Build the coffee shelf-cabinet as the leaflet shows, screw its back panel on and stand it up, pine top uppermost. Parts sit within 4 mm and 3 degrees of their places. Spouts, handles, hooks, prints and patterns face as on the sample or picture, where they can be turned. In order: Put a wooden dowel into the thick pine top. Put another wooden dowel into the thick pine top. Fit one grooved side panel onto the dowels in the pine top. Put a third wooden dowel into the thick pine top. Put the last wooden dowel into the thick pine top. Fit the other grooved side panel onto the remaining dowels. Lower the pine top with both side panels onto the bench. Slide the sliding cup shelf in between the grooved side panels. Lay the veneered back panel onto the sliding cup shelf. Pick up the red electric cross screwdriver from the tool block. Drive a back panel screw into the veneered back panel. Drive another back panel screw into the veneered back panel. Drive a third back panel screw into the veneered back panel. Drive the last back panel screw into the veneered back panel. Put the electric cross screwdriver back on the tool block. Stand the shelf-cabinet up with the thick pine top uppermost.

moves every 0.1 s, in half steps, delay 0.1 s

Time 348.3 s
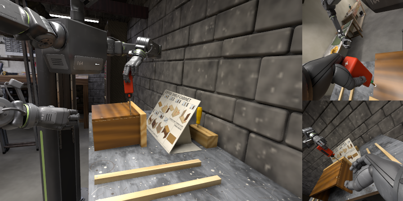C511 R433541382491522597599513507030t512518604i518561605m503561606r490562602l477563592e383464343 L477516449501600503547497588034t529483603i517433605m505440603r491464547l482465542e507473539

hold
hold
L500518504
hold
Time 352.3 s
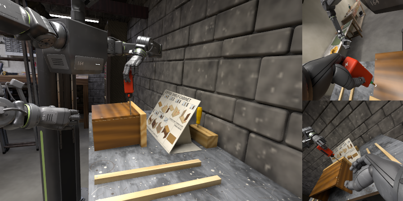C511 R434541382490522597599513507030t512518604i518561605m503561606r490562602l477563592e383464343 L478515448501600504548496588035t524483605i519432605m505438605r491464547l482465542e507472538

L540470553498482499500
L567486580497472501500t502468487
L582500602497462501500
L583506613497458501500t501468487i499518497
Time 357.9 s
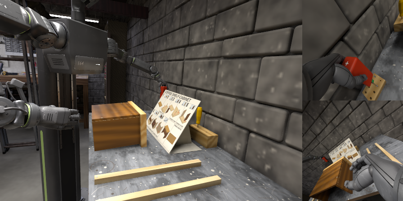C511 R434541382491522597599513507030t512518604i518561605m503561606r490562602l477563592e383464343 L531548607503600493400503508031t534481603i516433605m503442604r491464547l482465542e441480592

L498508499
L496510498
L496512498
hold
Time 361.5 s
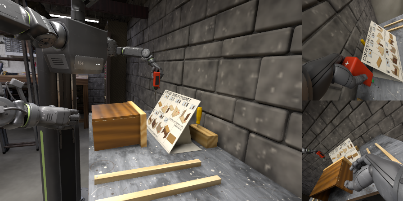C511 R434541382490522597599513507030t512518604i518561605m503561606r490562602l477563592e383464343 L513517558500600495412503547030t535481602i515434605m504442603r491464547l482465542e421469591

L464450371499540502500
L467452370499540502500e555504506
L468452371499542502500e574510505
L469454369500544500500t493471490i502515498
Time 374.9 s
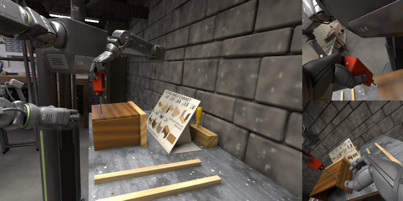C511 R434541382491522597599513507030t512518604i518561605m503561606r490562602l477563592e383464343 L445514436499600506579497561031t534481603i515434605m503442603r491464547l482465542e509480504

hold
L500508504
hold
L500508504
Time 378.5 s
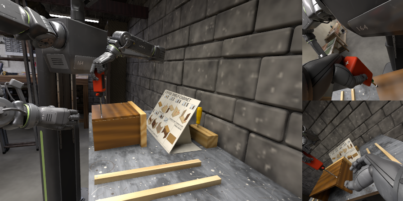C511 R434541382491522597599513507030t512518604i518561605m503561606r490562602l477563592e383464343 L445515436499600506579497562030t535481602i515433605m504442603r491464547l482465542e509481505

hold
hold
hold
hold
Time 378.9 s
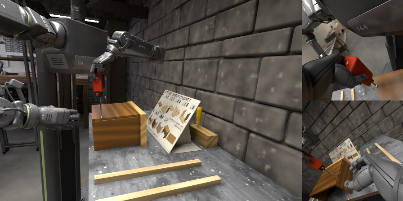C511 R434541382491522597599513507030t512518604i518561605m503561606r490562602l477563592e383464343 L445515436499600506579497562030t535481602i515433605m504442603r491464547l482465542e509481505

hold
hold
hold
Lt490471491m501510496
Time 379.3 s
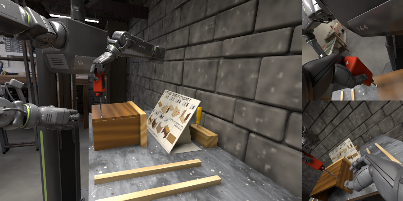C511 R434541382491522597599513507030t512518604i518561605m503561606r490562602l477563592e383464343 L445515436499600506579497562030t535481602i515433605m504442603r491464547l482465542e509481505

hold
hold
hold
hold
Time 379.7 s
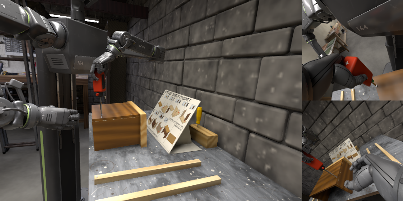C511 R434541382491522597599513507030t512518604i518561605m503561606r490562602l477563592e383464343 L445515436499600506579497562030t534481603i515433605m504442603r491464547l482465542e509481505

hold
hold
hold
hold
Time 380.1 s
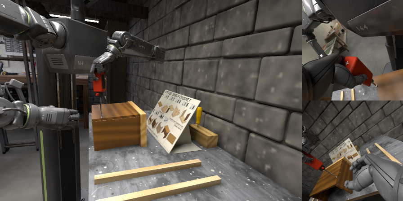C511 R434541382491522597599513507030t512518604i518561605m503561606r490562602l477563592e383464343 L445515436499600506579497562030t534481603i515433605m504442603r491464547l482465542e509481505

hold
hold
hold
hold
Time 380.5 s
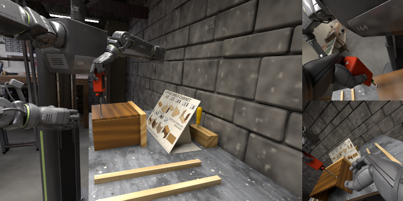C511 R434541382491522597599513507030t512518604i518561605m503561606r490562602l477563592e383464343 L445515436499600506579497562030t534481603i515433605m504442603r491464547l482465542e509481505

hold
hold
hold
hold
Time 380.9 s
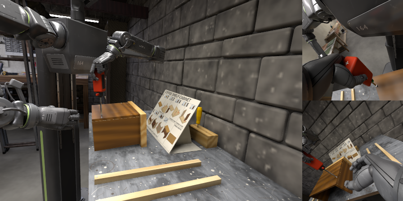C511 R434541382491522597599513507030t512518604i518561605m503561606r490562602l477563592e383464343 L445515436499600506579497562030t534481603i515433605m504442603r491464547l482465542e509481505

hold
hold
hold
hold
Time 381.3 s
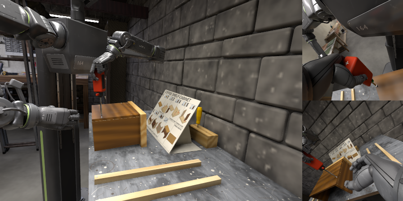C511 R434541382491522597599513507030t512518604i518561605m503561606r490562602l477563592e383464343 L445515436499600506579497562030t534481603i515433605m504442603r491464547l482465542e509481505

hold
hold
hold
hold
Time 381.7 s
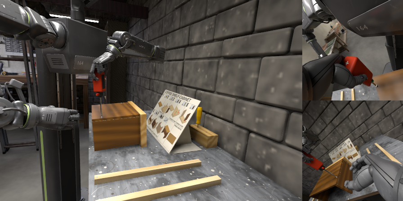C511 R434541382491522597599513507030t512518604i518561605m503561606r490562602l477563592e383464343 L445515436499600506579497562031t534481603i515433605m504442603r491464547l482465542e509481505

hold
hold
L498508504502502501500
L498512504
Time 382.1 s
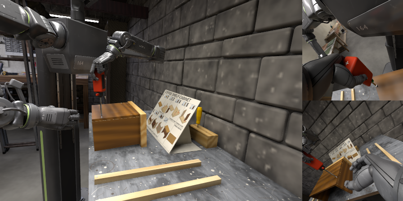C511 R434541382491522597599513507030t512518604i518561605m503561606r490562602l477563592e383464343 L445515436499600506579497562031t534481603i515433605m504442603r491464547l482465542e509481505

hold
L500512504503500499500
hold
hold
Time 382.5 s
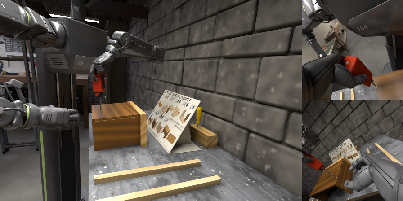C511 R433541382491522597599513507030t512518604i518561605m503561606r490562602l477563592e383464343 L445515436499600506578497562030t534481603i515433605m504442603r491464547l482465542e509481504

hold
hold
hold
hold
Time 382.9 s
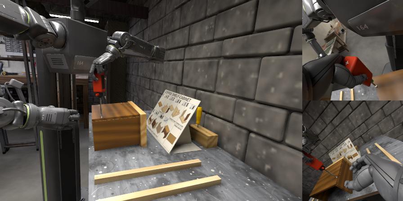C511 R433541382491522597599513507030t512518604i518561605m503561606r490562602l477563592e383464343 L445515436499600507578497562030t534481603i515433605m504442603r491464547l482465542e509481504

L500510504
hold
L500510504
hold
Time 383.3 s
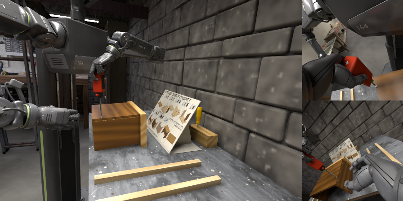C511 R433541382491522597599513507030t512518604i518561605m503561606r490562602l477563592e383464343 L445515436499600507578497562030t534481603i515433605m504442603r491464547l482465542e509481504

L502510505
hold
L500510504
L500510504
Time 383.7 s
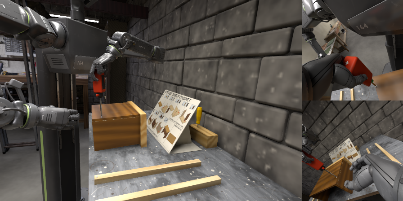C511 R433541382491522597599513507030t512518604i518561605m503561606r490562602l477563592e383464343 L445516436499600507578497562031t534481603i515433605m504442603r491464547l482465542e509481504

hold
L500510504
hold
L500510504
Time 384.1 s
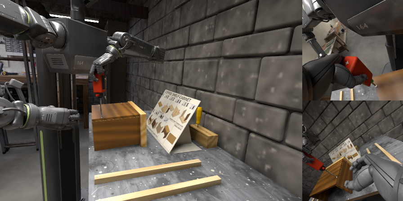C511 R433541382491522597599513507030t512518604i518561605m503561606r490562602l477563592e383464343 L445516436499600507578497562030t534481603i515433605m504442603r491464547l482465542e509481504

hold
hold
L500510504
hold
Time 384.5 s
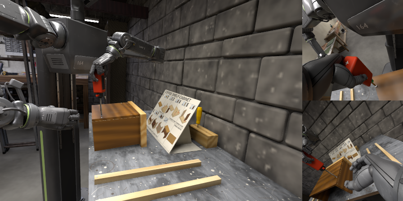C511 R433541382491522597599513507030t512518604i518561605m503561606r490562602l477563592e383464343 L445516436499600507578497562030t534481603i515433605m504442603r491464547l482465542e509482504

L500510504
hold
hold
L502510505
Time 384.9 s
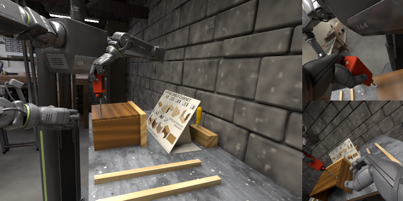C511 R433541382491522597599513507030t512518604i518561605m503561606r490562602l477563592e383464343 L445516436499600507578497562030t534481603i515433605m504442603r491464547l482465542e509482504

hold
hold
L500510504
hold
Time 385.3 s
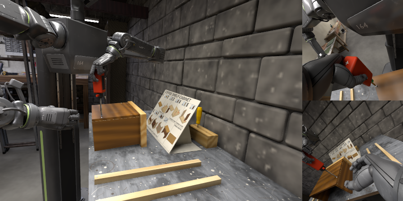C511 R433541382491522597599513507030t512518604i518561605m503561606r490562602l477563592e383464343 L445516436499600507578497562030t535481603i515433605m504442603r491464547l482465542e509482505

hold
L500510504
hold
hold
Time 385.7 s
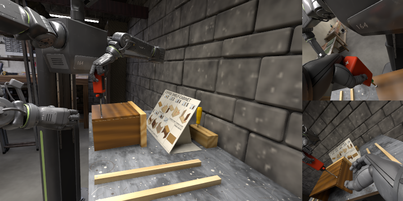C511 R433541382491522597599513507030t512518604i518561605m503561606r490562602l477563592e383464343 L445516436499600507578497562030t535481603i515433605m504442603r491464547l482465542e509482504

hold
hold
hold
L500512504
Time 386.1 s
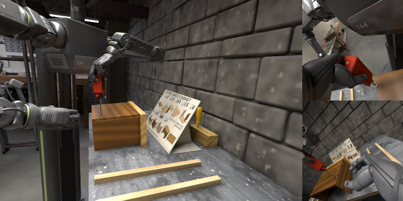C511 R433541382491522597599513507030t512518604i518561605m503561606r490562602l477563592e383464343 L445516436499600507578497562030t535481603i515433605m504442603r491464547l482465542e509482504

L500516504503502499500
hold
Lt484470490i503517497m501510497
hold
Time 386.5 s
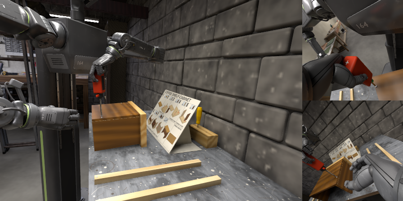C511 R433541382491522597599513507030t512518604i518561605m503561606r490562602l477563592e383464343 L445516435499600507578497562030t535481602i515434605m504442603r491464547l482465542e509482504

hold
L502516505
hold
hold
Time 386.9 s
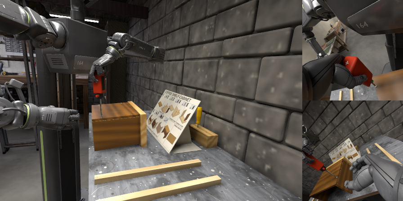C511 R433541382491522597599513507030t512518604i518561605m503561606r490562602l477563592e383464343 L445517435499600507578497562031t533482603i517433605m504442603r491464547l482465542e509482504

hold
hold
L502514505
hold
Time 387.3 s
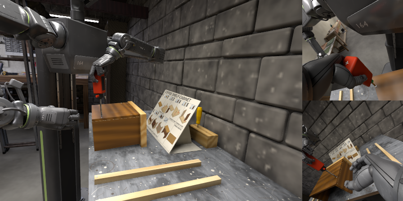C511 R433541382491522597599513507030t512518604i518561605m503561606r490562602l477563592e383464343 L445517435499600507578496563031t533482603i517433605m504442603r491464547l482465542e509482504

L502514505
hold
L502516505
hold
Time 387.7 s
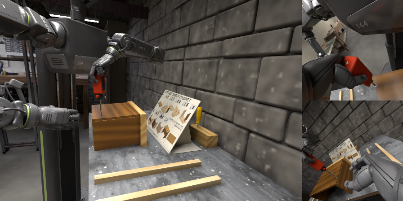C511 R433541382491522597599513507030t512518604i518561605m503561606r490562602l477563592e383464343 L445517435499600507578496563031t533482603i517433605m504442603r491464547l482465542e509482504

hold
hold
hold
hold
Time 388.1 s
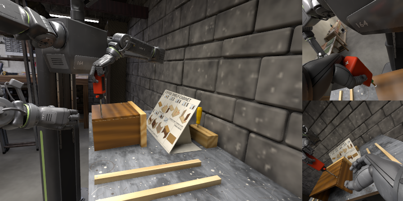C511 R433541382491522597599513507030t512518604i518561605m503561606r490562602l477563592e383464343 L445517435499600507578497563031t533482603i517433605m504442603r491464547l482465542e509482504

hold
L499516506
hold
hold
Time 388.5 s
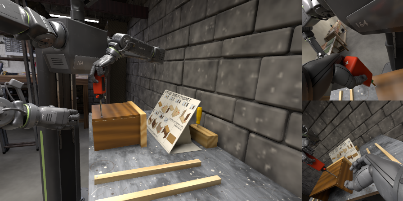C511 R433541382491522597599513507030t512518604i518561605m503561606r490562602l477563592e383464343 L445517435499600507578497563031t533482603i517433605m504442603r491464547l482465542e509482504

hold
L502516505
hold
hold
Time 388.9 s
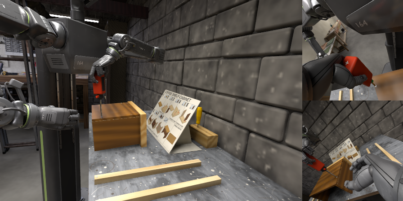C511 R433541382491522597599513507030t512518604i518561605m503561606r490562602l477563592e383464343 L445518436499600507578496563031t533482603i517433605m504442603r491464547l482465542e509483504

hold
hold
hold
L500516504
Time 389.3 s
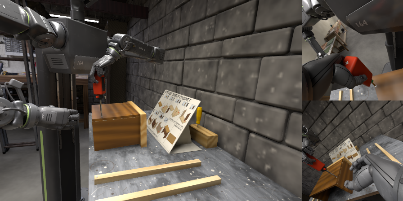C511 R433541382491522597599513507030t512518604i518561605m503561606r490562602l477563592e383464343 L445518436499600507578496563031t533482603i517433605m504442603r491464547l482465542e509483505

hold
hold
L502516505
hold
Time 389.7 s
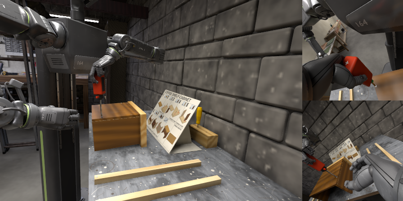C511 R433541382491522597599513507030t512518604i518561605m503561606r490562602l477563592e383464343 L445518435499600507578496563031t533482603i517433605m504442603r491464547l482465542e509483504

hold
hold
L501516507
hold
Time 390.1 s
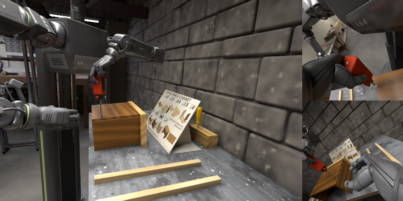C511 R433541382491522597599513507030t512518604i518561605m503561606r490562602l477563592e383464343 L445518435499600507578496563031t533482603i517433605m504442603r491464547l482465542e509483504

hold
L500516504
hold
hold
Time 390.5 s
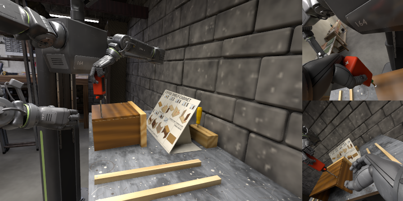C511 R433541382491522597599513507030t512518604i518561605m503561606r490562602l477563592e383464343 L445518436499600507578497563031t533482603i517433605m504442603r491464547l482465542e509483505

L502516505
L502518505
hold
hold
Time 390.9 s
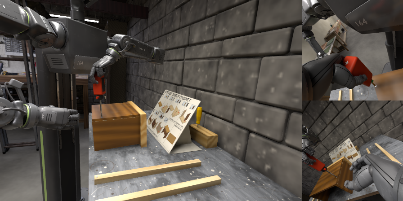C511 R433541382491522597599513507030t512518604i518561605m503561606r490562602l477563592e383464343 L445518435499600507578496563031t533482603i517433605m504442603r491464547l482465542e509483505

hold
hold
hold
L502518505
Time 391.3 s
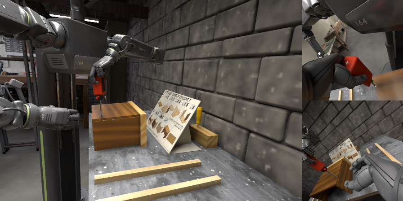C511 R433541382491522597599513507030t512518604i518561605m503561606r490562602l477563592e383464343 L445518436499600507578496563031t533482603i517433605m504442603r491464547l482465542e509483505

hold
hold
hold
hold
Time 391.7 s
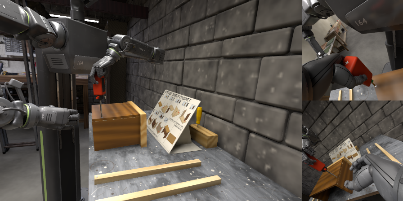C511 R433541382491522597599513507030t512518604i518561605m503561606r490562602l477563592e383464343 L445519436499600507578497563031t533482603i517433605m504442603r491464547l482465542e509483505

L502518505
hold
hold
hold
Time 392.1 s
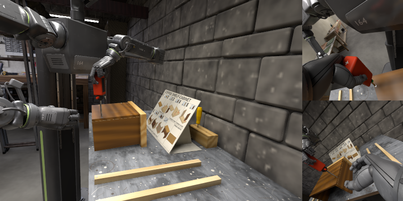C511 R433541382491522597599513507030t512518604i518561605m503561606r490562602l477563592e383464343 L445519436499600507578497563031t534481603i517433605m504442603r491464547l482465542e509483505

hold
hold
hold
hold
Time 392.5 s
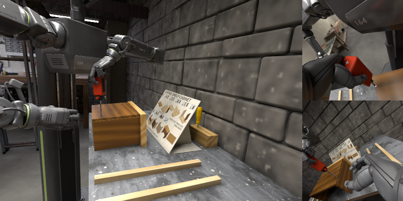C511 R433541382491522597599513507030t512518604i518561605m503561606r490562602l477563592e383464343 L445519436499600507578497563031t534481603i517433605m504442603r491464547l482465542e509483505

hold
hold
hold
L502516505
